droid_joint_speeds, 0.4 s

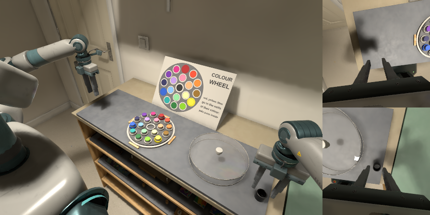R joints 111 73 -107 112 -84 90 -142, 508 -457 75, 0 0 -100, 0 -100 0, 48. L joints 99 69 -81 113 99 -104 45, 506 423 147, 0 0 -100, 0 -100 0, 44. Torso joints 619. Base. Camera 54 -364 664, 64 47 -61, 58 -81 -1

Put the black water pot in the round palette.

[-0.02, 0.01, 0.00, 0.00, -0.02, -0.02, -0.01, 0.63, 0.00, 0.00, 0.00, 0.00, 0.00, 0.00, 0.00, 0.66, 0.000, 0.000, 0.000, 0.000]
